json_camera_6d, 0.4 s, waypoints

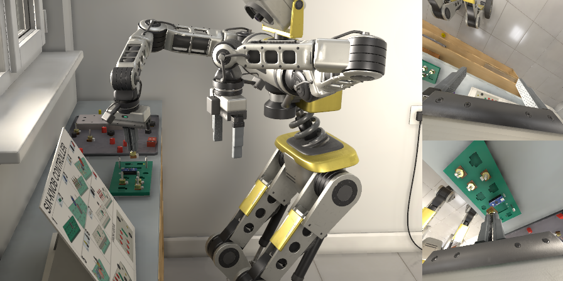R -220 15 1793, 5 86 51, -96 -11 27, 5. L 36 8 1458, -1 94 33, 34 31 -89, 110. Base. Camera 710, 1 -94 -33
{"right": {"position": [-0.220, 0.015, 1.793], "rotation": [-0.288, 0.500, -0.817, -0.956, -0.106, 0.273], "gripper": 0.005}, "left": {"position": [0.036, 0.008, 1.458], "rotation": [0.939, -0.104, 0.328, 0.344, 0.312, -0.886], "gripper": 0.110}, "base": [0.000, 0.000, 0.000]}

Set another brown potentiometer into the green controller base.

{"right": {"position": [-0.203, 0.063, 1.780], "rotation": [-0.379, 0.484, -0.789, -0.923, -0.135, 0.361], "gripper": 0.000}, "left": {"position": [0.036, 0.008, 1.458], "rotation": [0.939, -0.104, 0.328, 0.344, 0.312, -0.885], "gripper": 0.110}, "base": [0.000, 0.000, 0.000]}
